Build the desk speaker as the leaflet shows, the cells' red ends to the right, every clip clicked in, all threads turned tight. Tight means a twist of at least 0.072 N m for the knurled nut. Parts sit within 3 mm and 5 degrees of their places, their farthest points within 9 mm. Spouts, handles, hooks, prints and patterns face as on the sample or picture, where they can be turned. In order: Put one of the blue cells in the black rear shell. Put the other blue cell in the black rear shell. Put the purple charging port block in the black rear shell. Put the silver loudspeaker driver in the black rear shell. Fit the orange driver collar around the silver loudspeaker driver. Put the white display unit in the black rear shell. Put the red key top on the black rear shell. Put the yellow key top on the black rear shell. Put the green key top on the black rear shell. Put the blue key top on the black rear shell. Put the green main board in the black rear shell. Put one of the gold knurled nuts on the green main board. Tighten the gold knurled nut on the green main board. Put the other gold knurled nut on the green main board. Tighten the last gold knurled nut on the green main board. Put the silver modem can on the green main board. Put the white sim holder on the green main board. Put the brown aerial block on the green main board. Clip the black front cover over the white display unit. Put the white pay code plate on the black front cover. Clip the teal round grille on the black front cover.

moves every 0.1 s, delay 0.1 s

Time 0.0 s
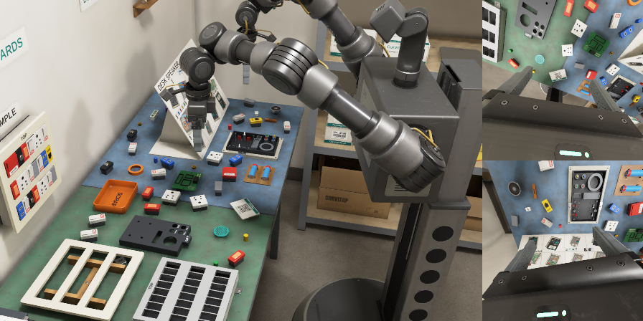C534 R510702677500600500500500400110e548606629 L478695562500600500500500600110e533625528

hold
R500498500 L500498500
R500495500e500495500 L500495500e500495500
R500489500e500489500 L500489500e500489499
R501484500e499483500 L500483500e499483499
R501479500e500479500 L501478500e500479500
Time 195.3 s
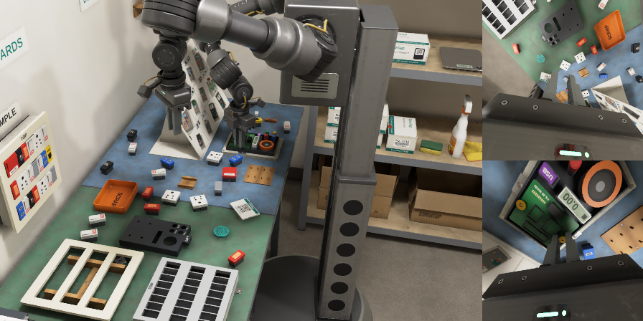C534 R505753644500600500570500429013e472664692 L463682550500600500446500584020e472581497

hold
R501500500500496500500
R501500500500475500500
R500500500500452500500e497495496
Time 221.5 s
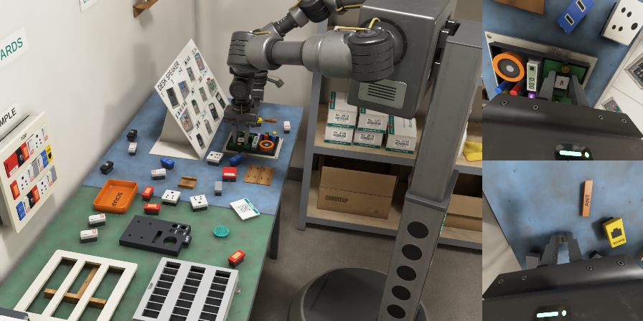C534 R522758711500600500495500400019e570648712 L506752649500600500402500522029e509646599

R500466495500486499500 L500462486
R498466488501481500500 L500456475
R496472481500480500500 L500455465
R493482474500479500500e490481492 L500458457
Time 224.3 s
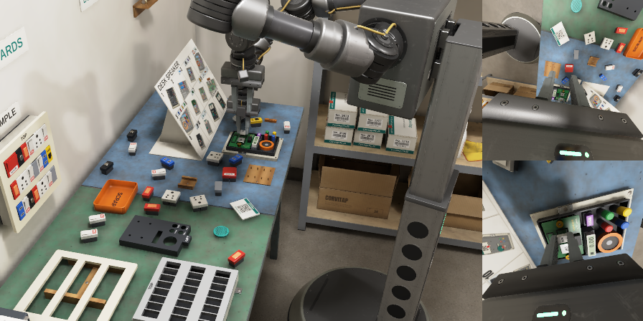C534 R508749659500600500598500478019e552642682 L507682579500600500402500522029e491589525

R501513501
R500512500
R500510500e503512498
R501510500e503513499
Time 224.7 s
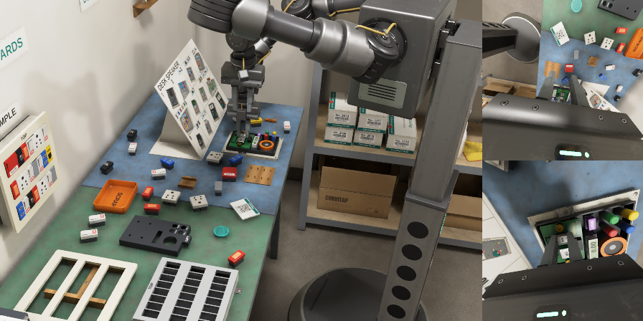C534 R509752659500600500598500478019e552645681 L507681579500600500402500522029e491589525

R501511500
hold
hold
R501506500500500500510
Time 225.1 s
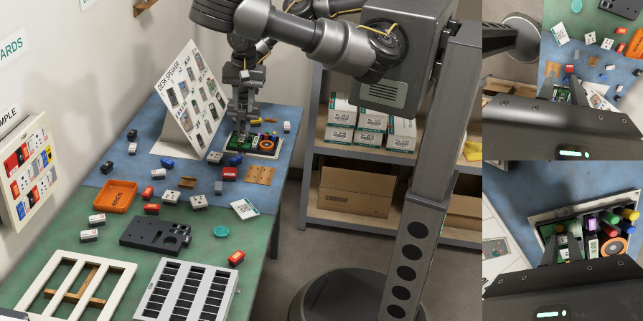C534 R509752659500600500598500478019e553646682 L507681579500600500402500522029e491590525

R501500500500500500504 L498501500500499500500
R501494500 L496503498500497500500
R504486500 L495507493500494500500
R506475504 L494513486500489500500
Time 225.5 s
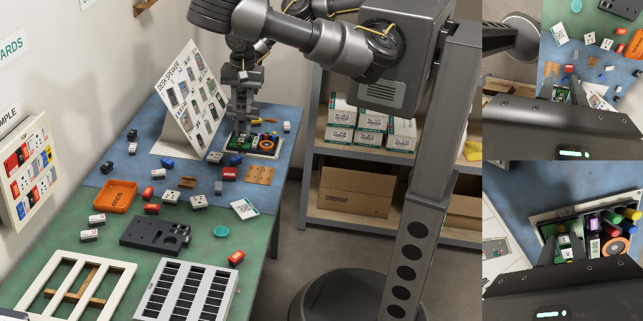C534 R508752659500600500598500478024e553646683 L506682579500600500402500520029e492590524

R508471509500500500539 L491519481500484500517
R514477521 L486523479500481500500
R520488531 L484525479500481500500
R527497541 L484525479500480501500
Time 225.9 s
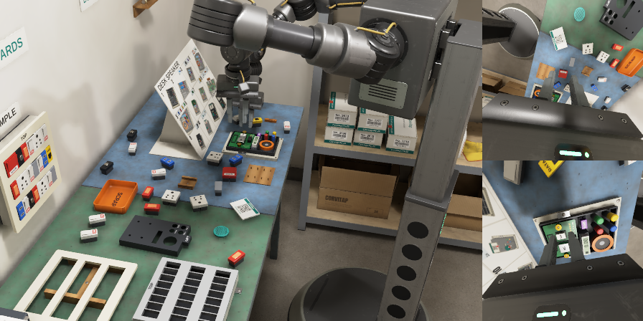C534 R512743663499600500598501478027e554638691 L503689572500600500400500501032e491596518

R531501546e524493544 L486524479500480501500
R533501548e528492544 L487525477500480500500
R533501548500501500500e530493542 L485526476500480500500
R532503546e530496538 L482530473500480500500
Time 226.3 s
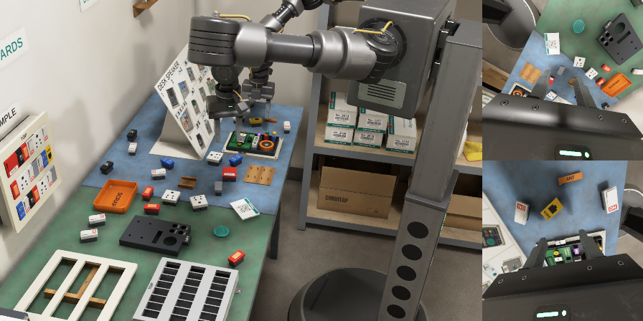C534 R523742680500600500598500478062e563635708 L497699564500600500403500474046e491605509

R528506541 L480532471500480501500
R521512530 L480534469500480500500
R513516519e516516513 L479535468500480500500e508527476
R507514509e510517506 L478535467500481501500e510527478
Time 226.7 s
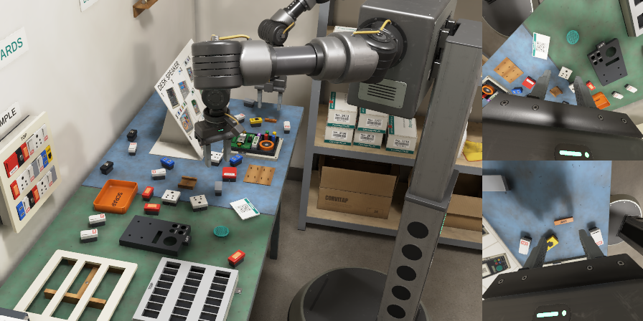C534 R534744696500600500597500477062e574635721 L489711553500600500414500449046e494614499

R502510504 L478536467500480501500
L478536467500480501500
L479536467500480500500
L480535470500481500500
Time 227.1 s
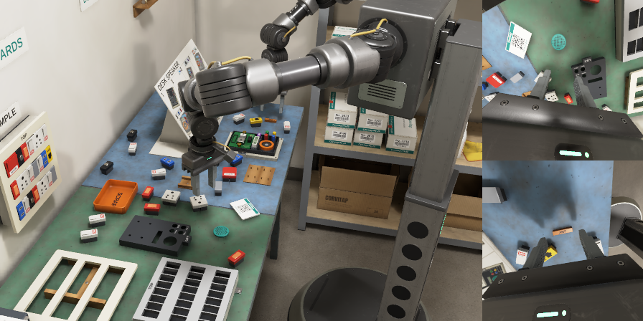C534 R535749699500600500597500477062e576640722 L481726540500600500431500427046e497623491

L481534473500480501500
L484532477500480501500
L488529481500480501500
L492523488500483500500
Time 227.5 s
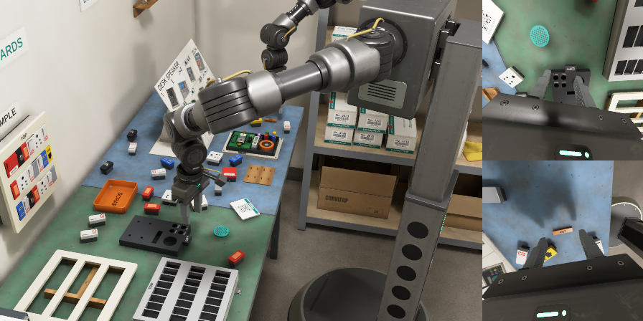C534 R535749699500600500597500477062e576640722 L473739529500600500454500411046e499630489

L496518493500485500500
L498512498500490501500
L500507499500494501500
hold
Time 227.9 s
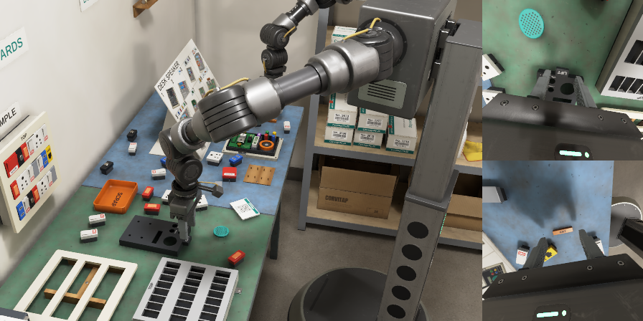C534 R535749699500600500597500477062e576640722 L471748525500600500474500404046e499635490

L500500500500499500500
hold
hold
hold
R500506499500501500494
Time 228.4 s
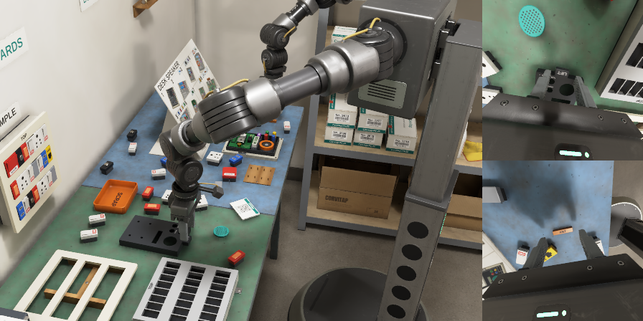C534 R535749699500600500597500477062e576640722 L471748525500600500475500403046e499635491

R500513498
R500521498
R500524499
R500520500
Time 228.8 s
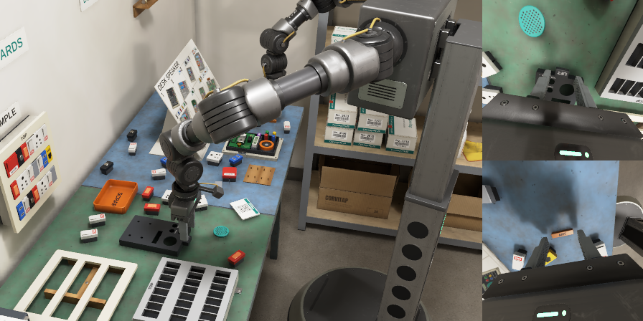C534 R535754698500600500597500476056e576643721 L471748525500600500475500403046e499635491

R500512500
hold
hold
hold
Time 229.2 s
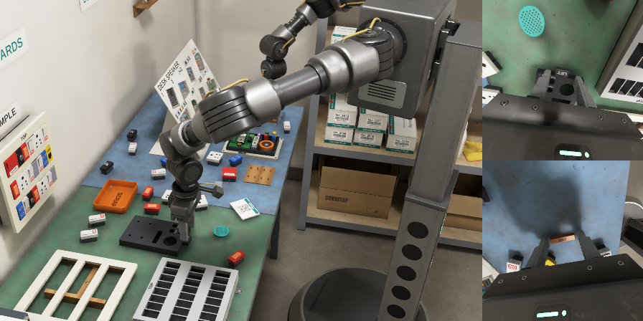C534 R535759698500600500597500476056e575647719 L471748525500600500475500403046e499635490

R500500501500500500460
R500500501500500500460
R500500500500500500460
R501500500500500500490
R500500500500500500490
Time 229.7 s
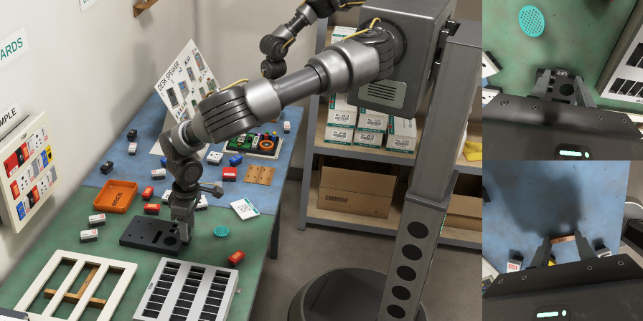C534 R535759698500600500597500476045e576647719 L471748525500600500475500403046e499635491

R500500500500500500490
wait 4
R501494500
R500486500500499500500
R499476499500494500500
R498470497500488500500
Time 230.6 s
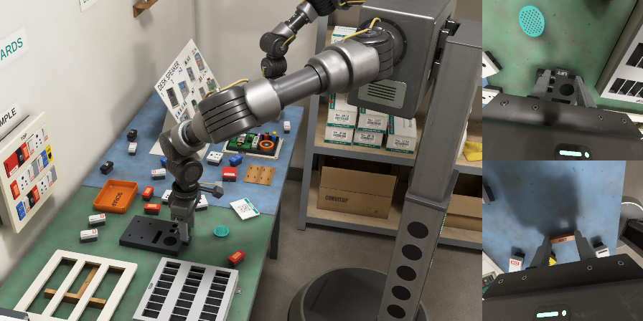C534 R535755698500600500597500478045e576646720 L471748525500600500475500403046e499635491

R495469494500483500500e492472500
R493473490500481499500e489475495
R489480485500480499500
R485486482500480500500
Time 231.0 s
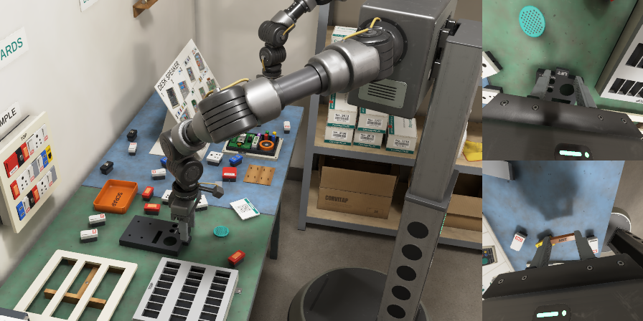C534 R533744695500600500600500501045e574636720 L471748525500600500475500403046e499635491

R482492479500480500500
R481496477500480500500
R481498476500480500500
R480498475500480500500
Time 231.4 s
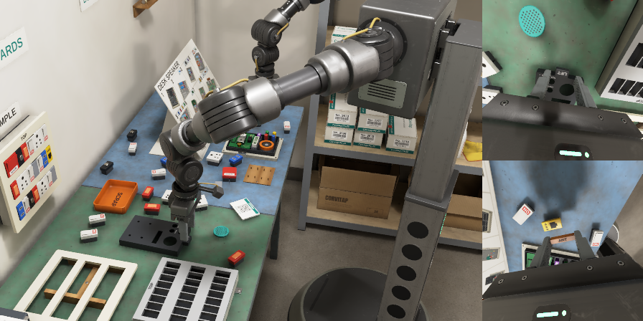C534 R526741687500600500596500528045e567633714 L471748525500600500475500403046e499635491

R480498475500480500500
R480498474500480501500
R480498475500480501500
R480497475500480500500e483495470
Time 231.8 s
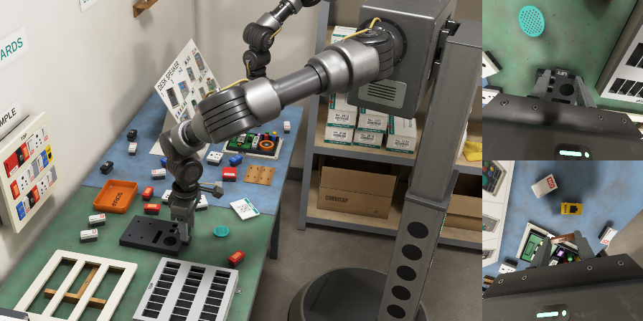C534 R518740677500600500585500553045e560632704 L471748525500600500475500403046e499635491

R480497476500480500500e485497471
R480497476500480500500e488502473
R480498476500480500500e490504473
R481499476500480500500e488505470
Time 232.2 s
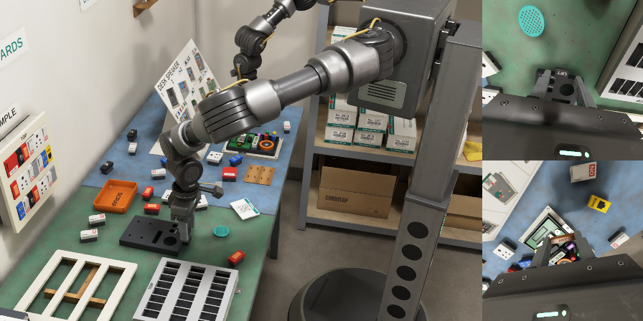C534 R510739667500600500567500574045e554632692 L471748525500600500475500403046e499635491

R482502477500480501500e489507471
R484505480500480501500e493511475
R488510484500480501500e494516478
R491515488500481500500e497519479
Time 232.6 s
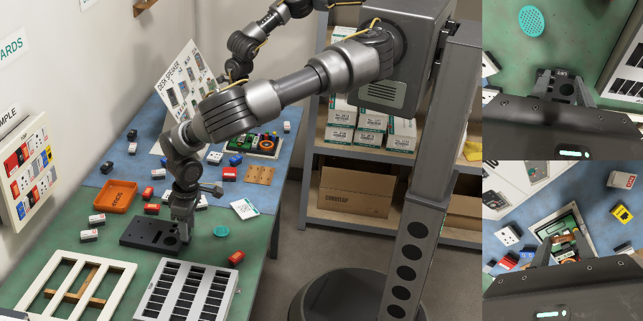C534 R503740658500600500544500590045e550635681 L471748525500600500475500403046e499635491

R495518493500483500500e498522483
R497517497500486500500e501520488
R499514499500491501500e501515494
R500509500500496500500e502511496
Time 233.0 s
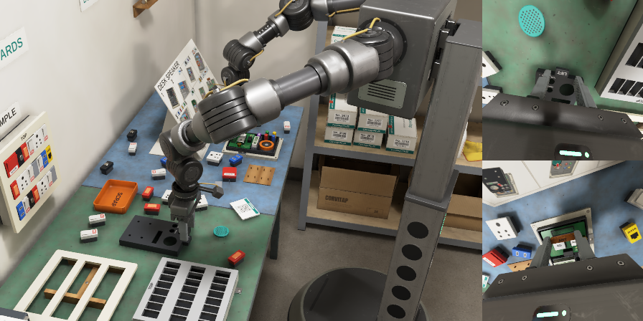C534 R501747656500600500523500597045e550642674 L471748525500600500475500403046e499635491

R500504501
hold
hold
hold
R500505500
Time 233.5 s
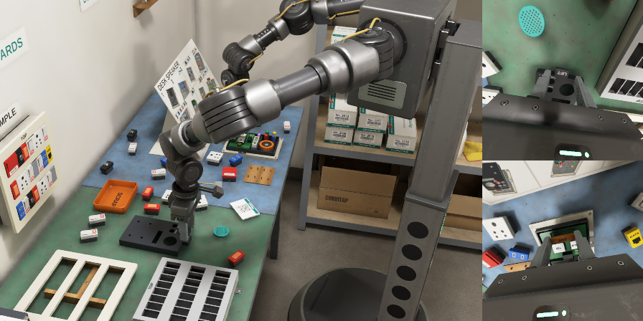C534 R501749656500600500521500598045e550645673 L471748525500600500475500403046e499635491

R500510500
R500513500
R500512500e504514494
R500510500
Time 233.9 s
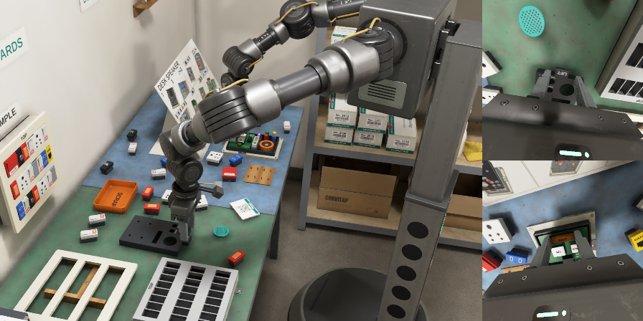C534 R501752656500600500521500598045e550648671 L471748525500600500475500403046e499635490

R500511500
hold
hold
hold
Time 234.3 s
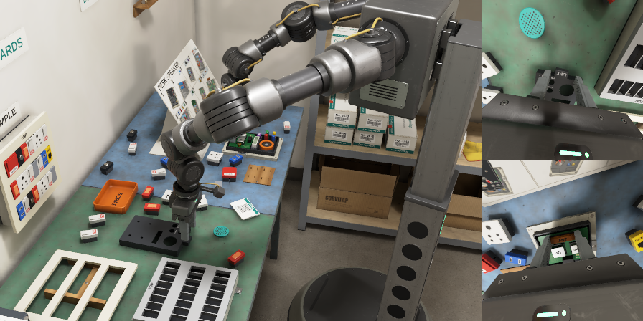C534 R501752656500600500521500598045e551650669 L471748525499600500475500403046e499635491

hold
hold
R501506500 L499507501500500500494
R501501500500500500510 L499514501
R500500500500500500507 L499520501e496508509
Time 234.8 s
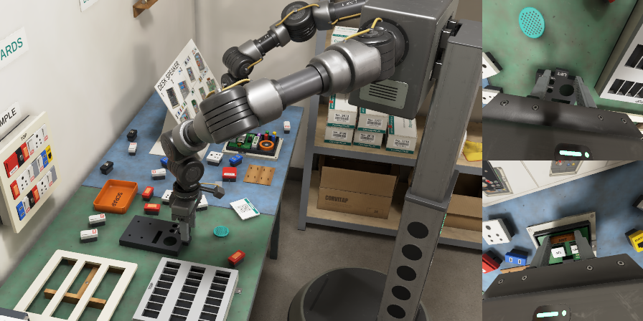C534 R501752656500600500521500598045e551650670 L471748525499600500475500403046e499636491

R500500500 L499521501
L501516500
L501510499500500500500
L500504500
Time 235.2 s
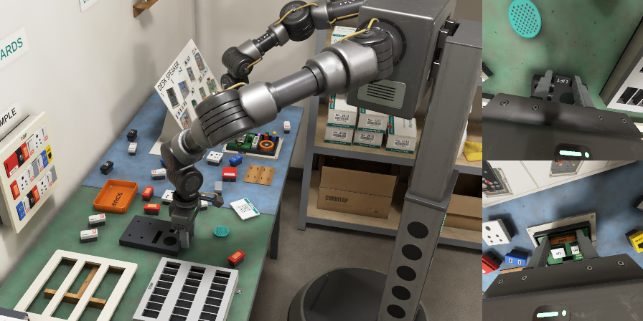C534 R501753656500600500521500598052e551650671 L471756525500600500475500403040e497640494

hold
hold
L501500500500500500460
L501499500
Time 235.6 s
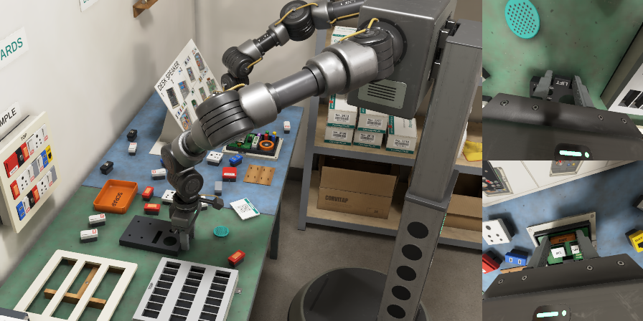C534 R501753656500600500521500598052e551650671 L471757525500600500475500403040e497640495

hold
hold
hold
hold
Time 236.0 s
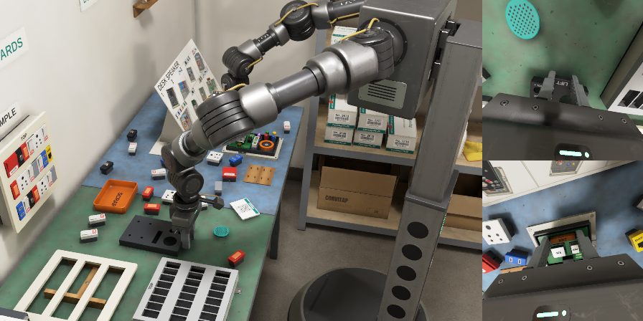C534 R501752656500600500521500598052e551650671 L471757525500600500475500403029e497640495

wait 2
R501493500 L500494500
R502485501 L501486501
R507471504 L503473505
R515460508 L507465512
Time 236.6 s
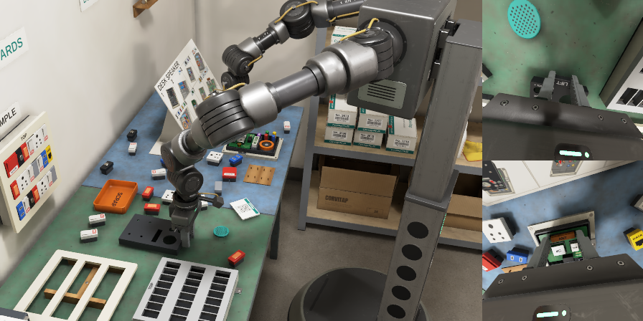C534 R501750656500600500521500598052e551647673 L471755525500600500475500403029e498639494

R525454514 L515465525
R534455519 L523472538
R540459522 L527482546
R542461523 L528490550e485500530
